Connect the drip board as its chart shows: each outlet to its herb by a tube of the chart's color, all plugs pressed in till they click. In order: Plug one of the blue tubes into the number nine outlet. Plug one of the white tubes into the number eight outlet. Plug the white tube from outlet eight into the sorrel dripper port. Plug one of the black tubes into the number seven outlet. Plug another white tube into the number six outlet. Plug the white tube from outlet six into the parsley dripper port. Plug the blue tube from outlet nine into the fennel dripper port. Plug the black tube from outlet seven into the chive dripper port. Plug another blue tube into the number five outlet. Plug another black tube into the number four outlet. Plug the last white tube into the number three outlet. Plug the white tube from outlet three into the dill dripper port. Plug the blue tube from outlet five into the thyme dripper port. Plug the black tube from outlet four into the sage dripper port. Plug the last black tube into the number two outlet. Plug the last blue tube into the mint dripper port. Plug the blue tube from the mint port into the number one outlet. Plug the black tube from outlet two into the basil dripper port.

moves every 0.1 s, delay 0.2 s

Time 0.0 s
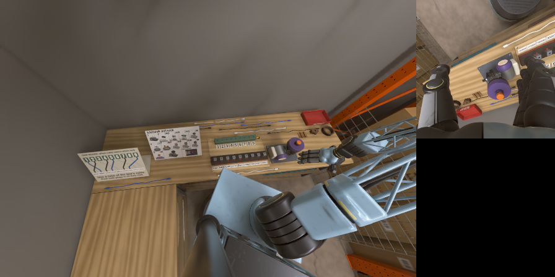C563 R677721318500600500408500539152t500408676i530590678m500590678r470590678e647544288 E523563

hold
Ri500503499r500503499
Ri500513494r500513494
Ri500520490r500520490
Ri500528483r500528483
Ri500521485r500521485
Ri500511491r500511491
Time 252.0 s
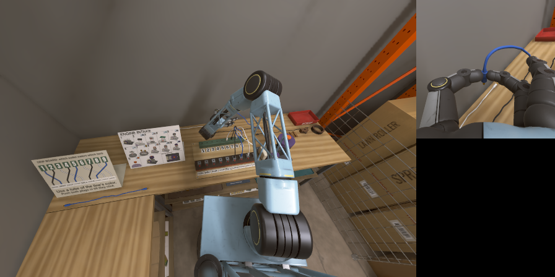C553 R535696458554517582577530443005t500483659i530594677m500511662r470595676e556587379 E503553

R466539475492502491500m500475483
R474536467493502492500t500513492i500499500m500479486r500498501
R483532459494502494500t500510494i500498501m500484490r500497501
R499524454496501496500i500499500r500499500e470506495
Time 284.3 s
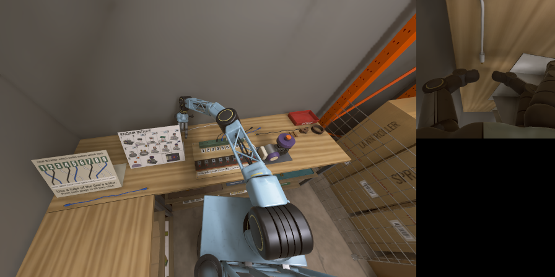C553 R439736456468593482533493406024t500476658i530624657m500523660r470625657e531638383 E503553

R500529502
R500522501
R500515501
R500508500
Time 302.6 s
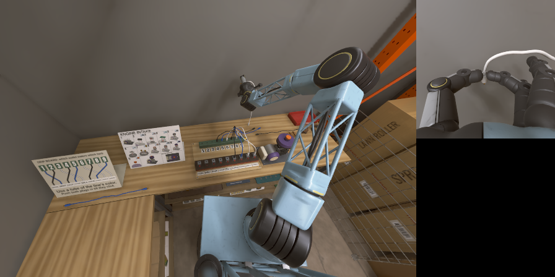C553 R572646491509511599549586486006t500483658i530594676m500512661r470594677e604556351 E503553

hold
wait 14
R494508498
R486518495500500499500
R474526490499502496500m500485491r500500499e482510516
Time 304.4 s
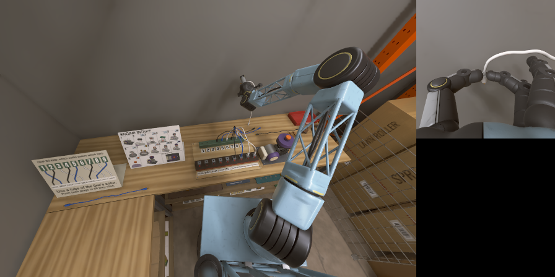C553 R572646491509511599549586486006t500483658i530594676m500512661r470594677e604556351 E503553

R465529485498504493500m500486493e470509520
R457532481497505491500m500485491e463511523
R455534479497506489500t500511494m500483490
R456534479496507487500t500513493m500480488
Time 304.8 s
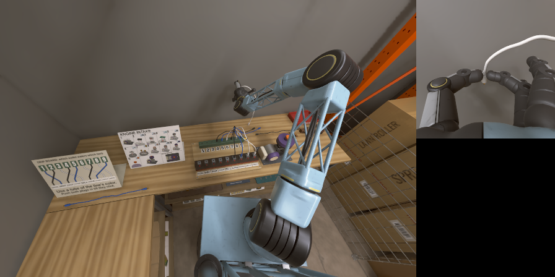C553 R559657486512512598555582483006t500483658i530594676m500512661r470594676e594561360 E503553

R456535479494507486500t500514491m500478486
R457536479493508486500t500515490m500475484
R458537479493508485500t500517489m500473482
R459538479492508485500
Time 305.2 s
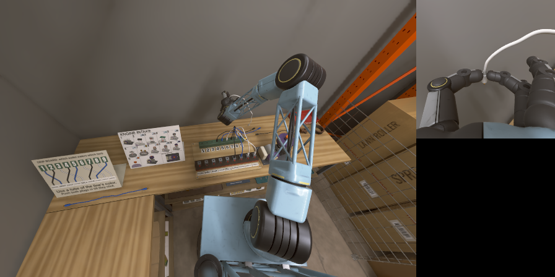C553 R543671478522515596566570474005t500483658i530594676m500512661r470594676e579566367 E503553

R459539478492508485500m500473481
R460538476491508485500
R461538474490508485500
R462536472490508486500
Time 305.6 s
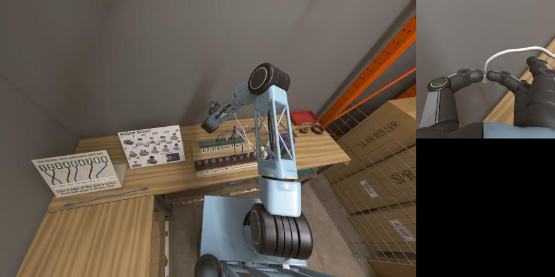C553 R523689467537519591577548458005t500483658i530594676m500512661r470594676e553581377 E503553

R463536470490507487500
R465534466490506487500
R467533463490506488500
R470531460491505490500
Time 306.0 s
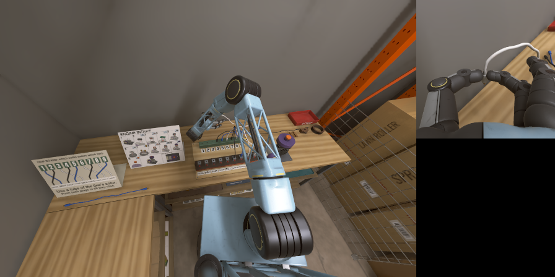C553 R508705454551523583580524445005t500483658i530594676m500512661r470594676e533595379 E503553

R476529457492504492500
R491526453494504494500t500515490m500475483r500500501
R507522452496503496500t500516489m500474482e482509496
R524516461t500517489m500473481e487496495
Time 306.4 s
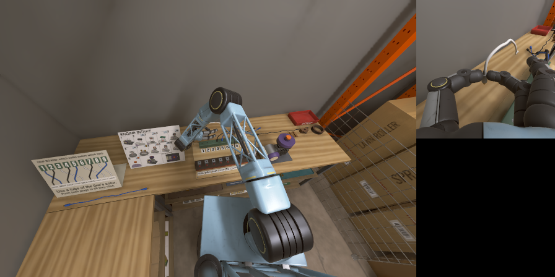C553 R497717439558525577579506439005t500483658i530594676m500512661r470594676e522604378 E503553

R533511472499501499500
R533507485
R527505495
R515502500t500515490m500475483
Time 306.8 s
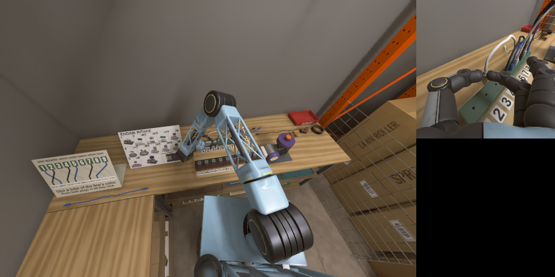C553 R505725422561525575578500437005t500483658i530594676m500512661r470594677e517605377 E503553

Rt500512492i500497501m500480487r500498500
R501500500t500509494i500496502m500485491r500497501
Rt500508495i500498501m500486492
Ri500501500r500501500
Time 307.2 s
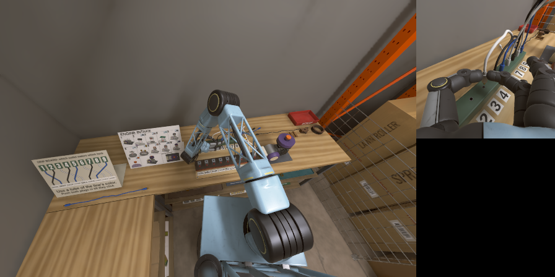C553 R512726420561526575577500436005t500483658i530594676m500512661r470594677e520604378 E503553

hold
hold
hold
R499502500
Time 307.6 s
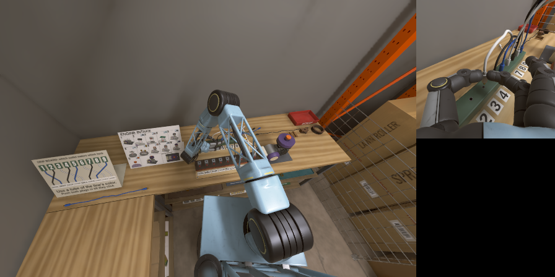C553 R512726420562526574577500436005t500483658i530593677m500511661r470593677e520605378 E503553

R498505500
R498506500i500501499r500501499
R500505500
R501504500
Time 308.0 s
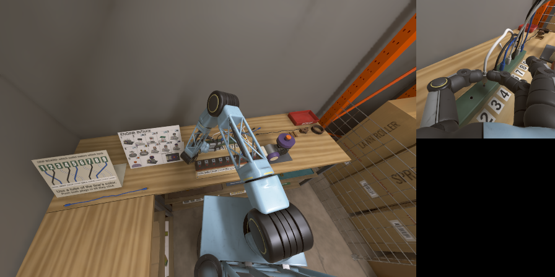C553 R511728420562526574577500436005t500483658i530593677m500511661r470593677e520606378 E503553

R501503500
R500503500
R500503500
hold
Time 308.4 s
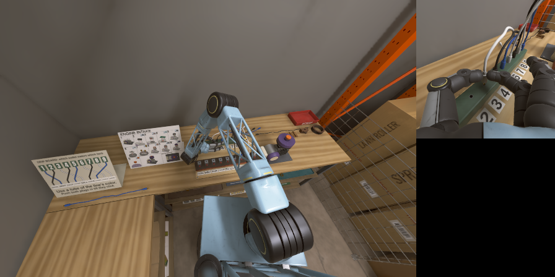C553 R511729420562526574577500436005t500483658i530594676m500511661r470594676e520607379 E503553

R501501500
hold
hold
R500503500t500511493i500501500m500483489
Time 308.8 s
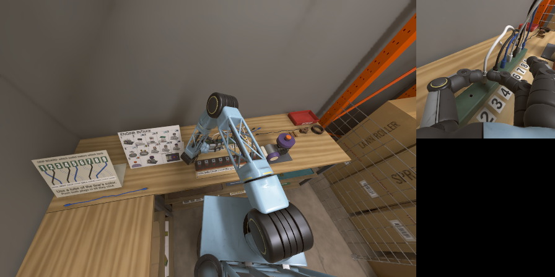C553 R512730420562526574577500436005t500483658i530594676m500511661r470594676e519608379 E503553

R500505500t500512492m500480487
R500507500t500514491m500478485
R500507500t500515490m500476483
R500508500t500517489m500473481
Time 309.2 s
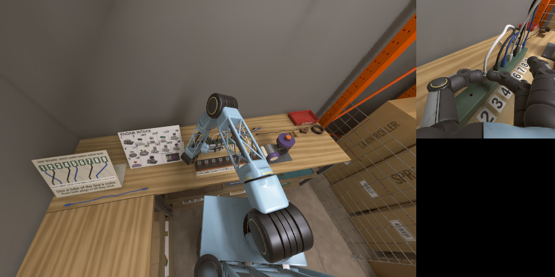C553 R511731421562526574577500436005t500483658i530595676m500511661r470594676e519609379 E503553

R500509500
Ri500499500
Rt500516490
R500503500
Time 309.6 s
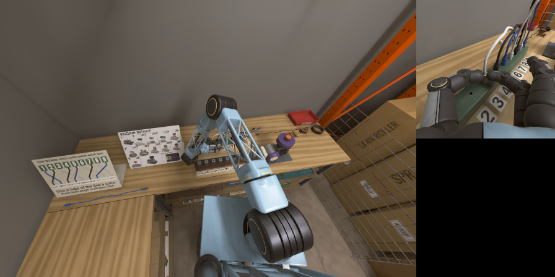C553 R511733421562525575577500436005t500483658i530595676m500512661r470594676e519611379 E503553

R500502500
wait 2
R500500500t500509495m500485491
R500499500t500500499m500499500
Rt500499500m500501500
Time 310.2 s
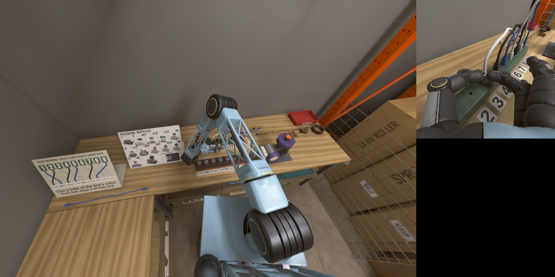C553 R511733421562526575577500436005t500483658i530594676m500512661r470594676e519611379 E503553

Rt500499500
R501499501t500499500
R499499499t500498500i500502499m500501499r500502499
R492497490t500494500i500504498m500505499r500504498
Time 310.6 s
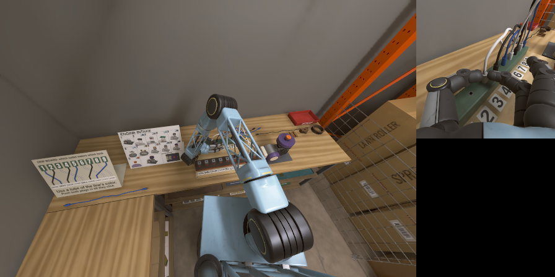C553 R511732420562526574577500436008t500482658i530594676m500513662r470594676e519610379 E503553

R483491480t500491500i500514493m500510498r500515492e482493493
R481472480499500501500t500494500i500522488r500520488e485472490
R484454489497500502500t500497500i500520488m500505500r500519488e501455491
R493449508494500505500t500501500i500515489m500501500r500515489e522443493
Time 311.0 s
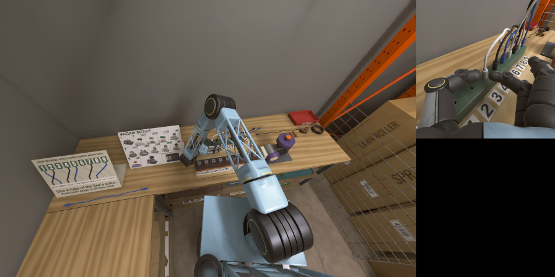C553 R508731416561526575577500436017t500477658i530599674m500518661r470600674e515609377 E503553

R500451526491499508500i500509493
R504453539488498511500r500506495
R507454546486498513500i500503497r500504497
R512458548484497514500
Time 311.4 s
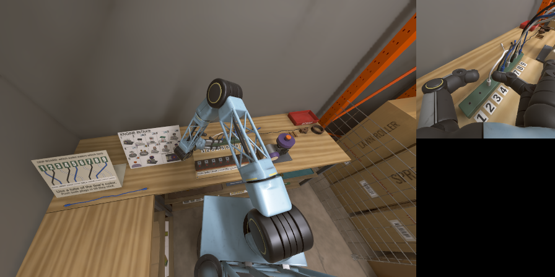C553 R504711418558536573578500437024t500475658i530621660m500523660r470620660e523586374 E503553

R517464547484497514500
R522469545485498515500
R528474544488502520500e547468481
R533479543491508524500e531468478
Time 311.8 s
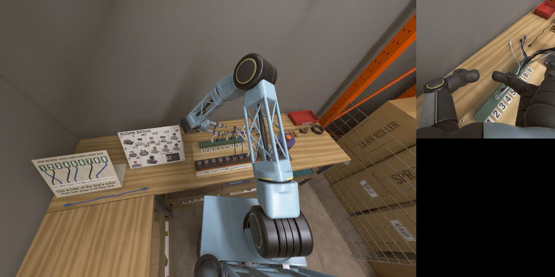C553 R508694438547561563580502439023t500476658i530624657m500523660r470625657e547564368 E503553

R534484539494516527500e532482486
R534490535497522527500
R536495531498526526500
R536498526498528524500
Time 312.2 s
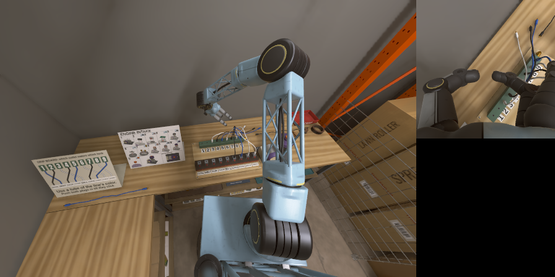C553 R520685456531582549568517429023t500476658i530624657m500523660r470625657e563553362 E503553

R533501522498530523500
R533504521499532521500
R534506519499533519500
R533507516499533517500
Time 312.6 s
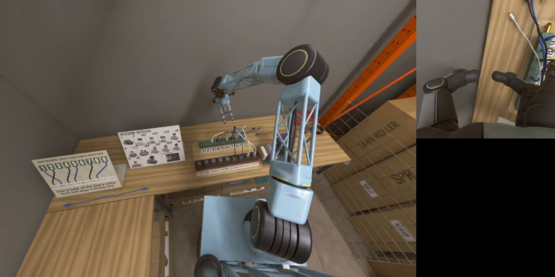C553 R534684467517592536523532408023t500476658i530624657m500523660r470625657e580559362 E503553

R532510513500534515500
R531513511501535514500e516515503
R531516509502536512500e515513502
R532517507503537511500
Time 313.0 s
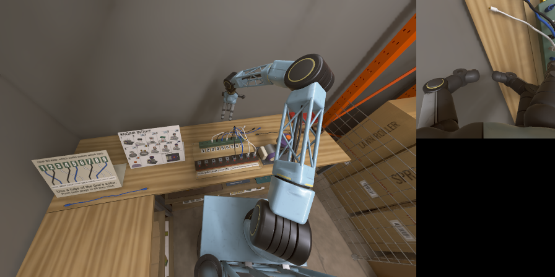C553 R548688474509596528466529411023t500476658i530624657m500523660r470625657e589566364 E503553

R530519504504537511500
R529521501503537510500
R529523498503536510500
R529526497503536510500
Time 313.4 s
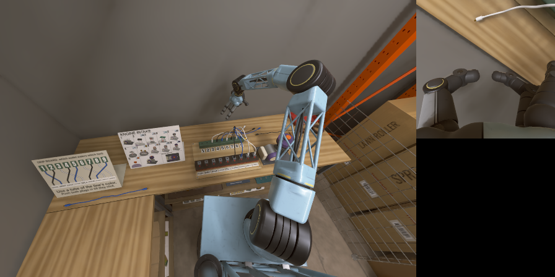C553 R562695477507596527419521446023t500476658i530624657m500523660r470625657e594570365 E503553

R530529494503537511500
R530532492503537511500
R530537491503535510500
R528541492503532509500
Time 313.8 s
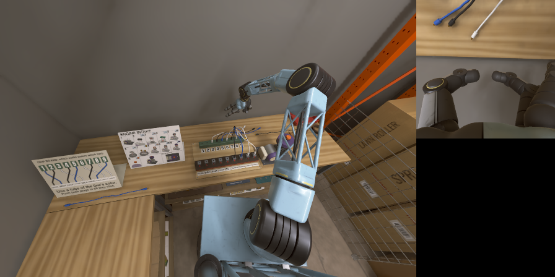C553 R575707476507596527400508499023t500476658i530624657m500523660r470625657e596573366 E503553

R520543494502523506500e494518510
R512542496501512503500e491521512
R505534498501504501500
R502526499
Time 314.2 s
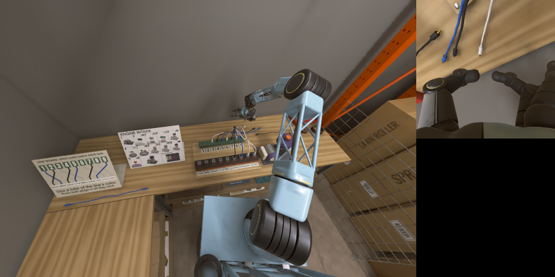C553 R586725473507596527411494545023t500476658i530624657m500523660r470625657e595580369 E503553

R501513500
R499505500
hold
hold
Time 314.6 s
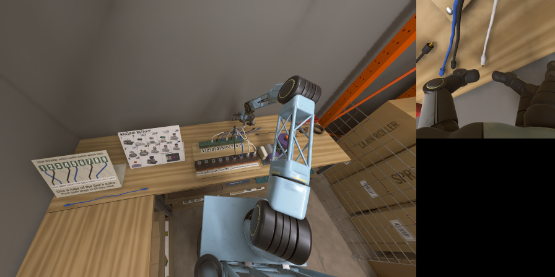C553 R587736472507596527413493548023t500476658i530624657m500523660r470625657e594587372 E503553

hold
hold
R502513500500502500500
R503526500500504500500
R502533500500504500500
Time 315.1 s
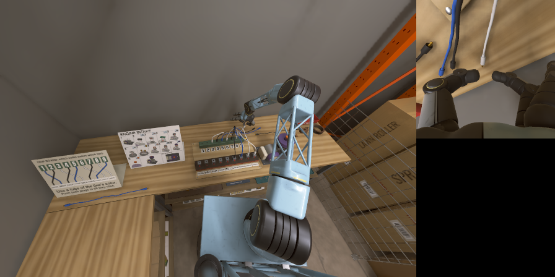C553 R587736472507596527412493548023t500476658i530624657m500523660r470625657e594587373 E503553

R501529500501503499500
R500522499501502499500
R500515500500501500500
R500508500
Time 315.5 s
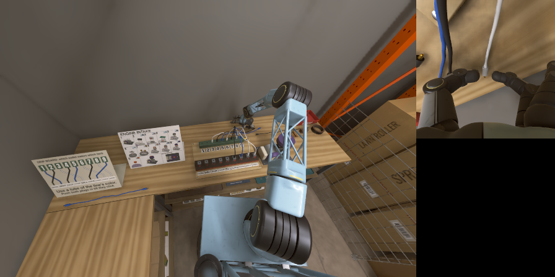C553 R588748472509596527415493552023t500476658i530624657m500523660r470625657e591596376 E503553

hold
hold
Rt500501501m500497500
Rt500503501m500495500
